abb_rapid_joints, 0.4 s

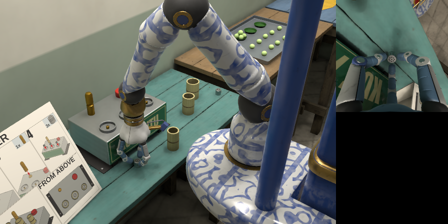R joints -55 32 -31 130 36 27 -115, 365 164 770, 0 0 -100, -34 94 0, 27, tips 0 -22 146, 18 11 145, -18 10 146. Torso joints 466. Base. Camera -276 788 1573, 52 -63 -57, -77 -63 0
MoveAbsJ [-55.3,31.7,-30.9,129.7,36.4,27.3,-115.0], vmax, fine, tool0;
g_MoveTo 26.7;
Set_thumb [0.0,-22.1,145.8];
Set_index [18.5,10.8,145.3];
Set_middle [-17.7,10.2,145.7];
Set_torso [465.8];
Set_base [0.0,0.0,0.0];

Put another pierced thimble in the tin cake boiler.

MoveAbsJ [-54.2,32.5,-29.7,129.8,37.6,26.2,-116.2], vmax, fine, tool0;
g_MoveTo 31.5;
Set_thumb [0.0,-23.8,146.6];
Set_index [20.8,11.8,146.5];
Set_middle [-20.3,12.0,146.8];
Set_base [0.0,-0.1,0.0];
